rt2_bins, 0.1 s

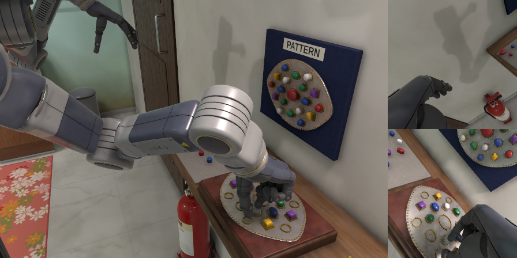R 462 -279 53, -4 -2 -100, 94 34 -5, 6, tips 15 30 125, 16 58 122, 6 43 74, -10 41 66, -21 39 60. L 332 342 231, 0 0 -100, -100 0 0, 96, tips 15 12 123, 21 -106 124, 4 -106 125, -13 -107 122, -28 -104 102. Base. Camera 227 -611 424, 31 83 -47, 93 -37 -4

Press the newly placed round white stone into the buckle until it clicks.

0 128 128 128 128 128 128 224 128 128 128 128 129 128 128 128 128 128 128 128 128 128 128 128 128 128 128 128 128 0 128 128 128 128 128 128 128 128 128 128 128 128 128 128 128 128 128 128
